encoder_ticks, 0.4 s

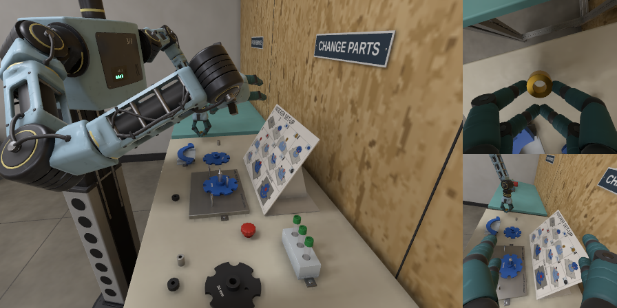R joints 36 43 -21 99 115 -80 17, 478 -114 1248, -1 93 -36, 96 12 27, 112, tips 19 -66 131, 19 66 131, -19 66 131, -19 -66 131. L joints 47 106 -107 112 -104 32 14, 184 502 902, -1 0 -100, 100 4 -1, 28, tips 19 21 130, 19 -23 131, -19 -6 129, -19 6 129. Torso joints 869. Base. Camera 571 -699 1378, -16 88 -44, 98 17 -1
2462,2539,1808,3178,3352,1140,2238,112,19,-66,131,19,66,131,-19,66,131,-19,-66,131,2586,3257,829,3321,860,2414,2205,28,19,21,130,19,-23,131,-19,-6,129,-19,6,129,869,0,0,2048

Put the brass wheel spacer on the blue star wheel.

2462,2538,1807,3176,3352,1140,2237,112,19,-66,131,19,66,131,-19,66,131,-19,-66,131,2636,3239,861,3482,704,2553,2342,13,19,13,128,19,-8,126,-19,2,125,-19,-2,125,870,0,0,2048
